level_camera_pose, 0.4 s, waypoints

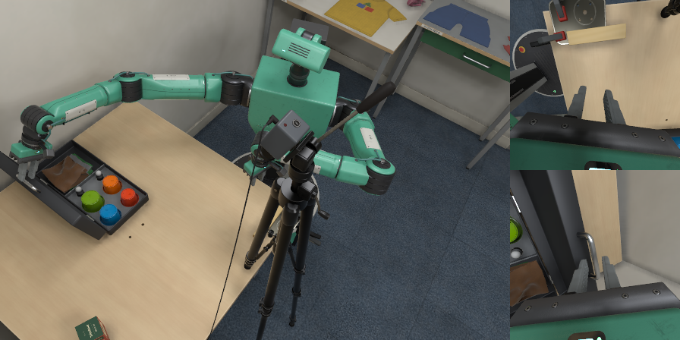R -628 1123 725, -31 84 -43, -48 -53 -69, 24. L 133 1192 809, 0 100 1, -76 1 -64, 30. Base. Camera 1418, 9 81 58, 99 -11 0
R343781431469584457452447431024 L533798452500600501424501436030 B500500500

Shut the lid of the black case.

R341788427468584456452446431024
